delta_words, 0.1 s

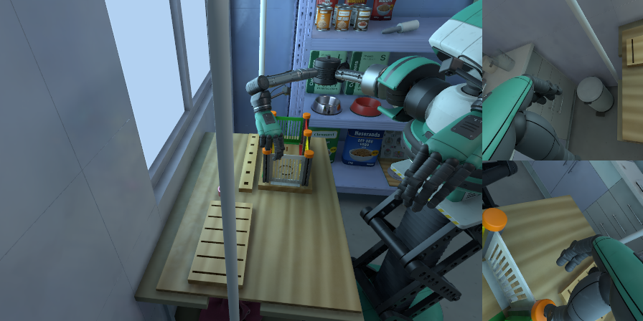R 98 559 828, -1 100 1, 36 2 -93, 55, tips 15 13 124, 24 83 126, 6 83 126, -10 40 66, -21 39 60. L 317 337 385, 0 100 0, 90 0 44, 96, tips 15 12 123, 21 -106 124, 4 -106 125, -13 -107 122, -28 -104 102. Base. Camera 754, -1 59 81, 100 1 0

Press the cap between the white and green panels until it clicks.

R left 4 up 9 away 2 tipnear 1 cw 1 open 15t500489500i500503500m500504500r500500500l500500500 L left 2 away 1 tipaway 0 B500500500
